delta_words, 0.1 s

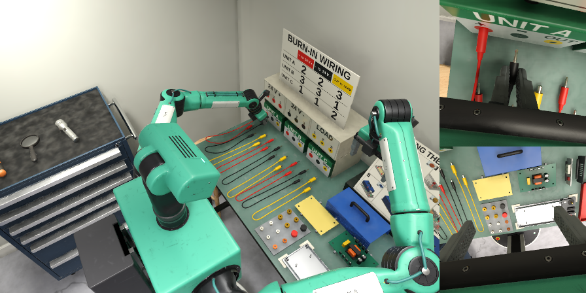R 395 788 601, 0 100 0, 50 0 -86, 110. L 141 1154 1183, 35 92 20, 51 0 -86, 11. Base. Camera 2004, -5 75 66, 100 7 0

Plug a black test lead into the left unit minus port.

R right 0 tipaway 0 L right 11 down 1 away 5 close 4 B500500500
